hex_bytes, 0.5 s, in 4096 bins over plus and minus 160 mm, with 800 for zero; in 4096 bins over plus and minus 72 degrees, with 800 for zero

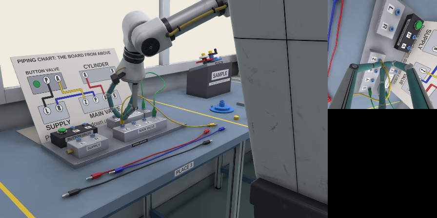R -128 296 906, -22 92 32, -52 -39 76, 8, tips 0 -9 200, 9 5 200, -10 5 199. Base. Camera 1187, 0 29 96, 100 -1 0

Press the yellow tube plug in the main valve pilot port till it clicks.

8007DF853800800800FFF8008A07B674078F7A28BA79579F800800800
